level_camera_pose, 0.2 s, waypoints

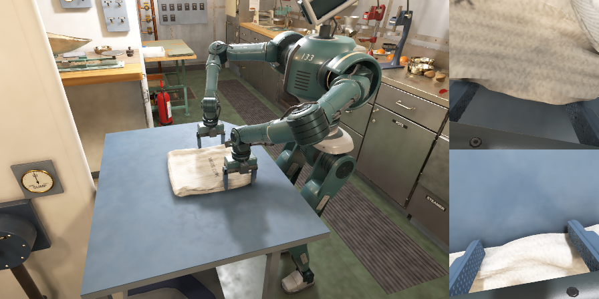R -61 651 1082, 1 100 0, 96 -1 28, 96. L 55 651 815, -1 100 0, 96 1 29, 96. Base. Camera 1490, 0 52 85, 100 0 0
R485663520501600500596499528096 L514663454499600500596501529096 B500500500

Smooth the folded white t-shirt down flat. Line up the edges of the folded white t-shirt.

R484663522 L514663453
